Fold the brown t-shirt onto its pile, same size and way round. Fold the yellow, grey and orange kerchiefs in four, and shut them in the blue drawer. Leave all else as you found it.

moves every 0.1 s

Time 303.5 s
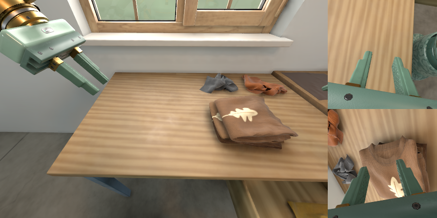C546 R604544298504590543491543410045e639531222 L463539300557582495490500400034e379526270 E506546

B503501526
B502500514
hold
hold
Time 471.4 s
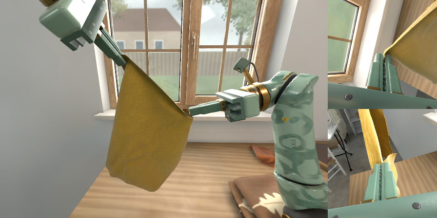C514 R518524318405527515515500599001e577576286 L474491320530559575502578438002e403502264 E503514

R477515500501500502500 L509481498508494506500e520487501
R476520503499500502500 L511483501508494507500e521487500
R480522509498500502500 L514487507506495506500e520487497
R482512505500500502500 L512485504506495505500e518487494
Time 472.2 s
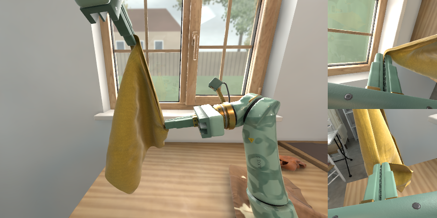C514 R503532319403521515515500599001e563587284 L480480320513550586497586450002e416493263 E503514

R501502501
hold
hold
hold
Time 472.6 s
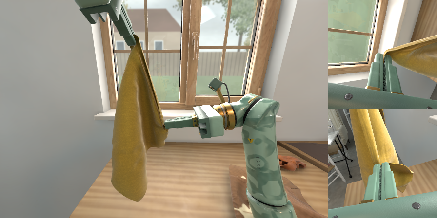C514 R502532319403521515515500599001e563587284 L480480320513550586497587450002e416494263 E503514

hold
Re507499500
R501503501e522496500
Re538491500
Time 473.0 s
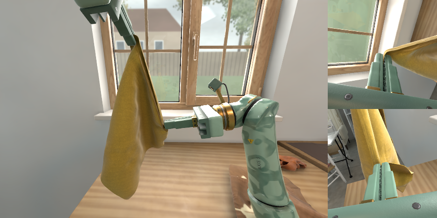C514 R502533319403521515515500599001e566587283 L480480320513550586498587450002e416493262 E503514

Re545486499
R502501499500500498500e545482497
R501502499e543480496
Re541477495
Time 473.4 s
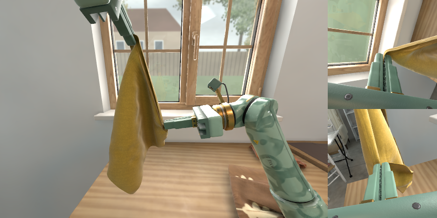C514 R502533319403521515515500599001e583581283 L480480320513550586498587450002e416493262 E503514

Re531481495
hold
hold
hold
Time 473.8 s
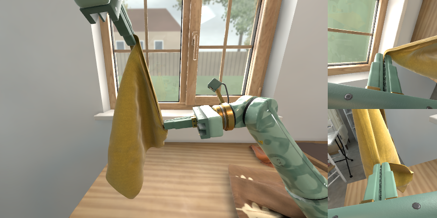C514 R502533319403521515515500599001e591576282 L480480320513550586498587450002e416493262 E503514

hold
hold
hold
L500498499
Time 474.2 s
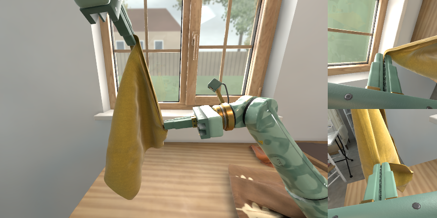C514 R502533319403521515515500599001e591576282 L480480320513550586498587450002e415493262 E503514

L501500499
L503501498
L503502498501499499500
L503503498
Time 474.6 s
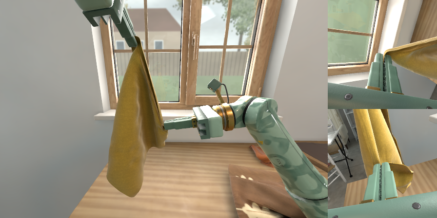C514 R502533319403521515515500599001e591576282 L481481320513549586498587450002e416494263 E503514

L502503498
L501501499
hold
hold
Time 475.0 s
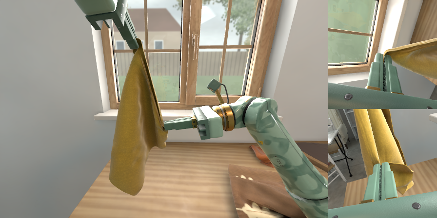C514 R502533319403521515515500599001e591576282 L482482320512549586499587451002e416494263 E503514

hold
hold
E488512
E464537
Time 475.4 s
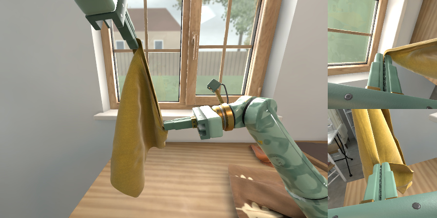C515 R502533319403522514515500599001e590576282 L481482320512549586499587451002e415494262 E502515

E436564
E423577
E433567
hold
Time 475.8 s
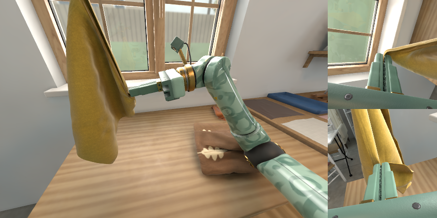C530 R476526316403522488487500599001e571569304 L456475311488549586512587452002e408486238 E487530

R501499500
hold
hold
hold
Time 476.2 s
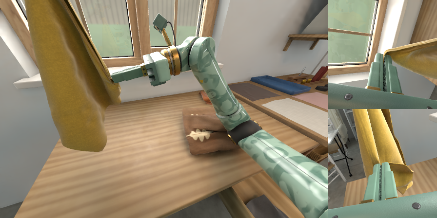C534 R470524314404522481481500598001e566567309 L450473308482549585516587453002e407485232 E483534

hold
hold
R501499500500500500524
hold
hold
